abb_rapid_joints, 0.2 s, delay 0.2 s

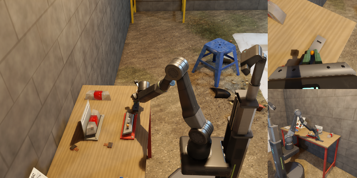R joints 28 31 104 -35 22 57, 471 -339 886, 28 -40 -87, -82 -57 0, 14. Torso joints 367. Base. Camera 310 1115 2165, 9 -78 -62, -100 -8 -6
MoveAbsJ [28.5,30.7,103.9,-35.0,22.2,56.6], vmax, fine, tool0;
g_MoveTo 13.6;
Set_torso [367.4];
Set_base [0.0,0.0,0.0];

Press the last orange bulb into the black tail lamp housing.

MoveAbsJ [27.4,25.8,101.6,-16.2,24.8,27.3], vmax, fine, tool0;
g_MoveTo 3.9;
Set_base [0.0,0.1,0.0];
